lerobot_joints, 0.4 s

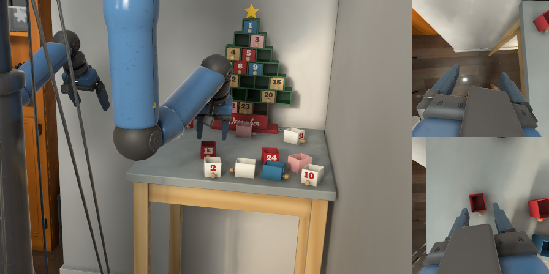R joints 14 -4 119 15 -90 -30, 484 -258 836, 45 15 -88, 32 -95 0, 56. L joints -9 5 113 -2 -88 4, 548 149 863, 49 -5 -87, -9 -100 0, 94. Torso joints 635. Base. Camera -852 -652 1259, 91 28 -30, 30 -95 4
{"right_j1.pos": 14.2, "right_j2.pos": -4.4, "right_j3.pos": 118.8, "right_j4.pos": 15.1, "right_j5.pos": -90.0, "right_j6.pos": -29.6, "right_grip.pos": 60, "left_j1.pos": -8.9, "left_j2.pos": 4.5, "left_j3.pos": 113.5, "left_j4.pos": -1.8, "left_j5.pos": -88.4, "left_j6.pos": 3.7, "left_grip.pos": 100, "t1.pos": 635.4, "forward.pos": 0.0, "left.pos": 0.0, "turn_left.pos": 0.0}

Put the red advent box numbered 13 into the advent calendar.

{"right_j1.pos": 14.1, "right_j2.pos": -6.4, "right_j3.pos": 120.1, "right_j4.pos": 14.9, "right_j5.pos": -89.7, "right_j6.pos": -30.2, "right_grip.pos": 60, "left_j1.pos": -8.9, "left_j2.pos": 4.5, "left_j3.pos": 113.5, "left_j4.pos": -1.8, "left_j5.pos": -88.4, "left_j6.pos": 3.7, "left_grip.pos": 100, "t1.pos": 635.4, "forward.pos": 0.1, "left.pos": -0.1, "turn_left.pos": 0.0}
